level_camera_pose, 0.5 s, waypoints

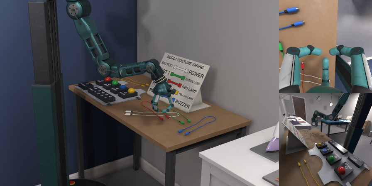R 105 727 1793, -14 95 -28, -99 -15 -3, 24, tips 0 -21 136, 18 10 137, -18 10 137. Base. Camera 825, 0 33 94, 100 0 0
R526682698486595472401485497024t500500500i500500500m500500500 B500500500

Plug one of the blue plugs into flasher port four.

B609500501
